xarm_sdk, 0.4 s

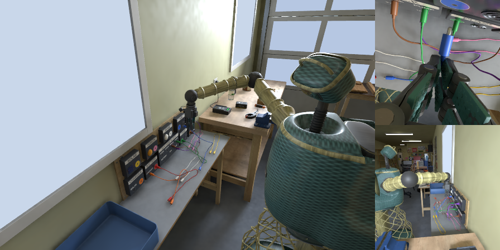R 697 -388 227, 4 0 -100, -25 -97 -1, 5. Base. Camera 325 843 942, 27 -84 -48, -96 -29 -2
arm.set_servo_cartesian([697.4, -388.3, 226.8, -179.4, -2.1, -14.6])
arm.set_gripper_position(38)
base.move(0.0, 0.0, 0.0)

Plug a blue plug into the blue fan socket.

arm.set_servo_cartesian([711.0, -393.5, 211.9, -179.6, -2.4, -14.5])
arm.set_gripper_position(0)
